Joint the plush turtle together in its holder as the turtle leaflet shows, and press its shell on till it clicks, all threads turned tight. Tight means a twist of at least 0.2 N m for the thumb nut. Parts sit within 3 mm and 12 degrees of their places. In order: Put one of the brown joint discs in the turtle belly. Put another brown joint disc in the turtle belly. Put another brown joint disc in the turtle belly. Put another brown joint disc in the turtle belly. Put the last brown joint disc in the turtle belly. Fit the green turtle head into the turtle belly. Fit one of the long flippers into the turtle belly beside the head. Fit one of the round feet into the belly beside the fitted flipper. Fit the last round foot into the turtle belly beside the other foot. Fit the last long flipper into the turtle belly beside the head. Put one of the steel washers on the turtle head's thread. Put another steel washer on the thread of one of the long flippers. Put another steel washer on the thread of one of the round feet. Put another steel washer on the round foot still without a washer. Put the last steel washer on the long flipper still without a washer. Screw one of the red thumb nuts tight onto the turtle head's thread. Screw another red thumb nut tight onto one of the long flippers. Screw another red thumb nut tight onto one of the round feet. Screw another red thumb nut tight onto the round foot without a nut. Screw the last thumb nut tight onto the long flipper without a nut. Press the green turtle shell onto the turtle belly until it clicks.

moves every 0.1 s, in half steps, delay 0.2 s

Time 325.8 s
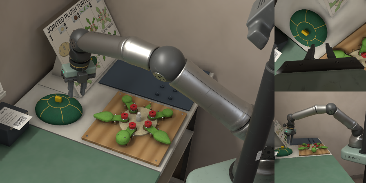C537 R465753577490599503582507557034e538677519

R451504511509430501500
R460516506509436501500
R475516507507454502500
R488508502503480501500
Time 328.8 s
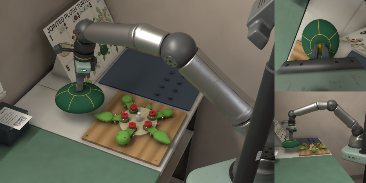C537 R476746575489599498473499596011e550663521

R602492483497452499500
R600492482499452498500
R600492482499452498500e564454490
R600492484498452501500e566460489
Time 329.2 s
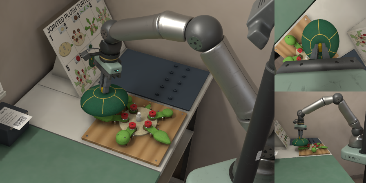C537 R498744571491599493439500579011e565649520

R600492484496452501500e567464491
R594496484496454501500
R566516488498462501500
R536532494498474501500
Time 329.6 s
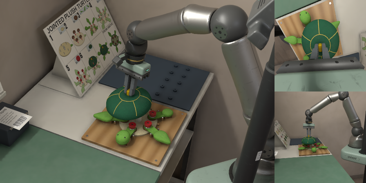C537 R520743567493599489415500553011e580641518

R512524498500486500500
R504508501500496500500
R500500500
hold
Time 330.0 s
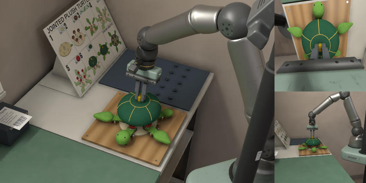C537 R525747566494599487409500541011e581640519

R500502500
R500514500
R500524500501500497500
R500526500
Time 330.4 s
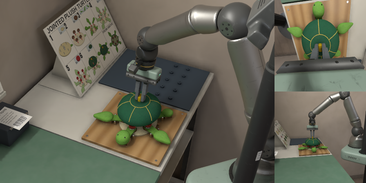C537 R525749566494599487409500541011e581641520

R499524498
R500520500
R500518500
hold
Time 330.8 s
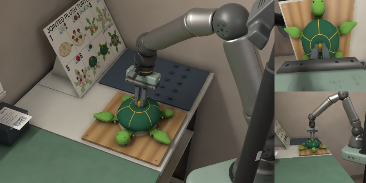C537 R525754566495599488409501541011e578642521

R500504500
hold
hold
R500508500
R500516500
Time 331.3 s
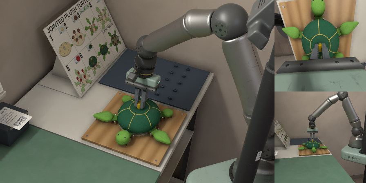C537 R525755566495599488409501541011e577643522

R500522500
R500528500
hold
R498528501
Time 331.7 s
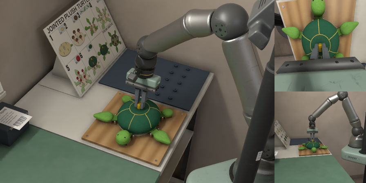C537 R525756566494599487409500541011e577643522

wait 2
R498518501
R498508501
R498498501
R498490501
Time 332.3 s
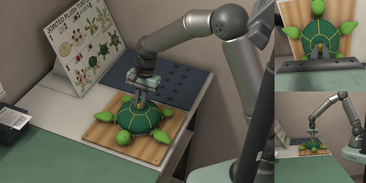C537 R525756566494599487409500541011e578643522

R500490500
hold
hold
hold
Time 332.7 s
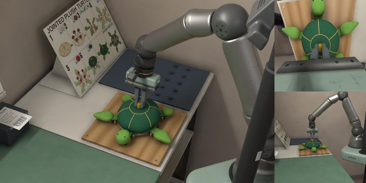C537 R524755566495599488409501541011e578643521

R500502500
R500508500500500500529
hold
hold
hold
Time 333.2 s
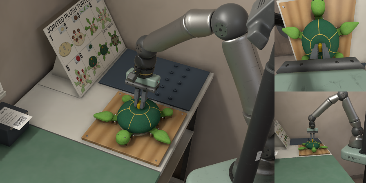C537 R524756566495599488409501541039e577643522

R500498500
R500478500
R500456500
R500434500
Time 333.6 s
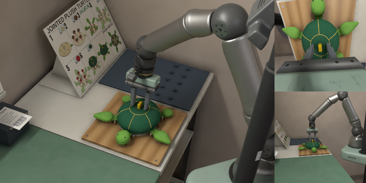C537 R524754566495599488409501541040e578642521

R498422501
R500418500e528484477
R500420500
R500432500
